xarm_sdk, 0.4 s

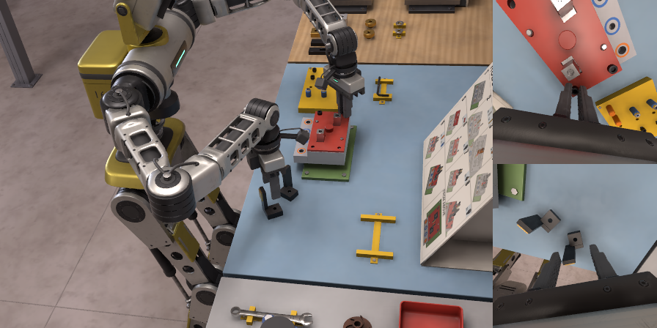R 355 -195 970, 0 0 -100, 51 -86 0, 50. L 493 106 969, 0 0 -100, -69 72 0, 12. Base. Camera 670 -1291 2017, -24 72 -65, 97 22 -12
right.set_servo_cartesian([354.8, -195.4, 970.0, 179.9, 0.0, 30.4])
right.set_gripper_position(388)
left.set_servo_cartesian([492.5, 106.4, 969.4, -180.0, 0.2, -136.0])
left.set_gripper_position(92)
base.move(0.0, 0.0, 0.0)

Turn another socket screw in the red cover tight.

right.set_servo_cartesian([354.9, -195.3, 970.1, 179.9, 0.0, 30.4])
left.set_servo_cartesian([493.3, 107.0, 969.3, -180.3, 0.1, -191.7])
left.set_gripper_position(1)
